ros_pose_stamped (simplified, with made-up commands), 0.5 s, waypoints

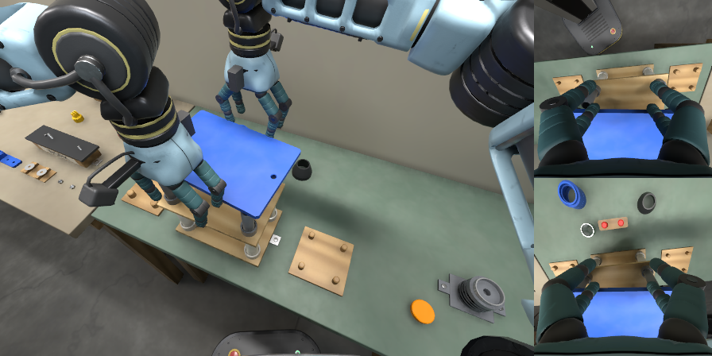R 494 7 249, 0 0 -100, -53 -85 0, 70, tips 19 -43 131, 19 43 131, -19 43 131, -19 -43 131. L 325 112 249, 0 0 -100, 53 85 0, 70, tips 19 43 131, 19 -43 131, -19 -43 132, -19 43 131. Base. Camera 128 -2 555, 60 -2 -80, -4 -100 0
right_pose: {position: {x: 0.4944, y: 0.0073, z: 0.2487}, orientation: {x: 0.962, y: -0.274, z: 0.001, w: 0.002}}
right_gripper: {position: 0.0697}
right_thumb: {thumb_x: 0.0186, thumb_y: -0.0429, thumb_z: 0.1310}
right_index: {index_x: 0.0186, index_y: 0.0429, index_z: 0.1313}
right_middle: {middle_x: -0.0186, middle_y: 0.0430, middle_z: 0.1309}
right_ring: {ring_x: -0.0186, ring_y: -0.0432, ring_z: 0.1307}
left_pose: {position: {x: 0.3245, y: 0.1115, z: 0.2486}, orientation: {x: -0.274, y: -0.962, z: -0.001, w: 0.002}}
left_gripper: {position: 0.0696}
left_thumb: {thumb_x: 0.0185, thumb_y: 0.0429, thumb_z: 0.1310}
left_index: {index_x: 0.0186, index_y: -0.0429, index_z: 0.1310}
left_middle: {middle_x: -0.0186, middle_y: -0.0425, middle_z: 0.1315}
left_ring: {ring_x: -0.0186, ring_y: 0.0435, ring_z: 0.1310}
base: {forward: 0.0000, left: 0.0000, turn_left: 0.000}

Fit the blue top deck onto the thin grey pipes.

right_pose: {position: {x: 0.4917, y: 0.0397, z: 0.2490}, orientation: {x: 0.976, y: -0.219, z: -0.001, w: -0.001}}
right_gripper: {position: 0.0701}
right_thumb: {thumb_x: 0.0187, thumb_y: -0.0433, thumb_z: 0.1315}
right_index: {index_x: 0.0186, index_y: 0.0428, index_z: 0.1313}
right_middle: {middle_x: -0.0186, middle_y: 0.0439, middle_z: 0.1308}
right_ring: {ring_x: -0.0186, ring_y: -0.0429, ring_z: 0.1315}
left_pose: {position: {x: 0.3161, y: 0.1229, z: 0.2491}, orientation: {x: -0.219, y: -0.976, z: 0.000, w: 0.002}}
left_thumb: {thumb_x: 0.0185, thumb_y: 0.0427, thumb_z: 0.1309}
left_index: {index_x: 0.0186, index_y: -0.0435, index_z: 0.1310}
left_middle: {middle_x: -0.0186, middle_y: -0.0439, middle_z: 0.1310}
left_ring: {ring_x: -0.0186, ring_y: 0.0437, ring_z: 0.1311}
base: {forward: 0.0000, left: -0.0002, turn_left: 0.000}
